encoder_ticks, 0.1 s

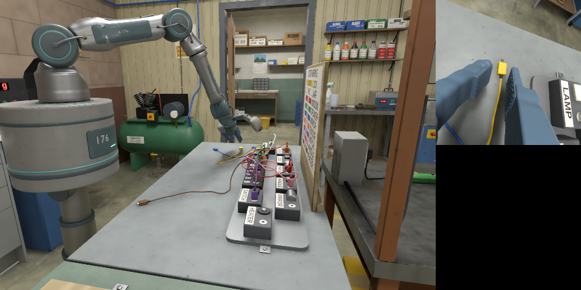R joints -39 72 84 -54 -28 -168, 543 543 925, 23 68 -70, 97 -14 18, 25. Torso joints 411. Base. Camera 735 -749 1237, -22 94 -25, 97 22 -2
1601,2864,3008,1431,1727,137,25,411,0,0,2048

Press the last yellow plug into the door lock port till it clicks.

1599,2867,3005,1434,1727,137,25,411,0,0,2048
